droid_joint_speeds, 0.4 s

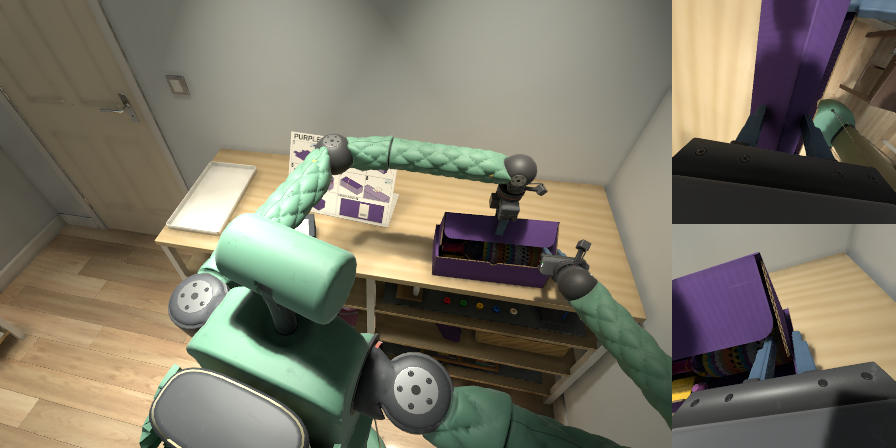R joints 104 93 -115 126 -141 28 51, 698 -508 961, 86 19 -47, 20 -98 -2, 24. L joints 98 -5 -91 78 -82 89 6, 704 -342 1017, -1 0 -100, -98 -22 1, 49. Torso joints 606. Base. Camera -185 -260 1902, 60 32 -74, 40 -91 -7

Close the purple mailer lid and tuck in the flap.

[-0.07, 0.40, 0.30, 0.17, 0.65, 0.06, -0.69, 0.73, 0.12, -0.03, -0.19, 0.28, -0.37, -0.12, 0.31, 0.57, 0.000, 0.000, 0.000, 0.000]
